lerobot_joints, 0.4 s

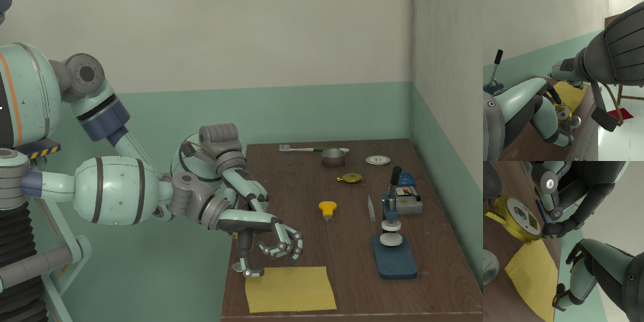R joints 82 -15 -102 49 -158 40 -136, 708 219 44, 65 -12 -75, 53 78 33, 29, tips 16 17 107, 16 78 108, 6 43 74, -10 40 66. L joints 21 20 4 117 33 -85 22, 572 252 52, 20 -37 -91, -98 -9 -17, 27, tips 17 -19 107, 16 -76 108, 6 -45 64, -10 -42 56. Torso joints 302. Camera 1538 -554 680, -71 61 -35, 66 75 -6
{"right_j1.pos": 82.2, "right_j2.pos": -14.8, "right_j3.pos": -102.3, "right_j4.pos": 49.1, "right_j5.pos": -158.4, "right_j6.pos": 40.2, "right_j7.pos": -136.2, "right_grip.pos": 30, "right_thumb_x.pos": 16.3, "right_thumb_y.pos": 16.9, "right_thumb_z.pos": 107.0, "right_index_x.pos": 16.2, "right_index_y.pos": 77.7, "right_index_z.pos": 107.8, "right_middle_x.pos": 6.2, "right_middle_y.pos": 43.4, "right_middle_z.pos": 74.1, "right_ring_x.pos": -9.8, "right_ring_y.pos": 40.2, "right_ring_z.pos": 66.0, "left_j1.pos": 20.7, "left_j2.pos": 19.6, "left_j3.pos": 4.1, "left_j4.pos": 116.8, "left_j5.pos": 32.9, "left_j6.pos": -85.2, "left_j7.pos": 22.0, "left_grip.pos": 28, "left_thumb_x.pos": 17.1, "left_thumb_y.pos": -18.6, "left_thumb_z.pos": 106.9, "left_index_x.pos": 16.1, "left_index_y.pos": -75.9, "left_index_z.pos": 107.9, "left_middle_x.pos": 6.3, "left_middle_y.pos": -44.5, "left_middle_z.pos": 63.7, "left_ring_x.pos": -9.8, "left_ring_y.pos": -42.4, "left_ring_z.pos": 55.8, "t1.pos": 301.8}

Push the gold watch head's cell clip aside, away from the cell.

{"right_j1.pos": 82.2, "right_j2.pos": -14.8, "right_j3.pos": -102.3, "right_j4.pos": 49.1, "right_j5.pos": -158.4, "right_j6.pos": 40.1, "right_j7.pos": -136.2, "right_grip.pos": 30, "right_thumb_x.pos": 16.4, "right_thumb_y.pos": 16.8, "right_thumb_z.pos": 107.0, "right_index_x.pos": 16.2, "right_index_y.pos": 77.6, "right_index_z.pos": 107.8, "right_middle_x.pos": 6.2, "right_middle_y.pos": 43.6, "right_middle_z.pos": 74.0, "right_ring_x.pos": -9.9, "right_ring_y.pos": 40.2, "right_ring_z.pos": 65.5, "left_j1.pos": 17.2, "left_j2.pos": 17.6, "left_j3.pos": 7.0, "left_j4.pos": 120.2, "left_j5.pos": 35.9, "left_j6.pos": -79.3, "left_j7.pos": 20.7, "left_grip.pos": 12, "left_thumb_x.pos": 16.1, "left_thumb_y.pos": -26.6, "left_thumb_z.pos": 104.9, "left_index_x.pos": 17.2, "left_index_y.pos": -67.0, "left_index_z.pos": 105.5, "left_middle_x.pos": 6.3, "left_middle_y.pos": -45.5, "left_middle_z.pos": 62.7, "left_ring_x.pos": -10.8, "left_ring_y.pos": -43.4, "left_ring_z.pos": 55.8, "t1.pos": 301.9}
